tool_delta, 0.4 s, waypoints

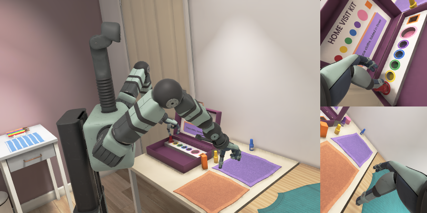R 222 599 1011, -1 100 -1, 84 1 55, 81, tips 13 -11 103, 20 89 104, 5 90 105, -9 34 56. L 8 703 1602, 0 100 1, -96 0 -26, 32, tips 12 -17 105, 20 -62 105, 6 -62 105, -9 -34 55. Base. Camera 798, -3 30 95, 99 11 0

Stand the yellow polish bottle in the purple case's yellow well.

R500500500t500500500i500500500m500500500r500500500 L656449503500500511502t500501500i500499500m500499500r500500499 B500500500
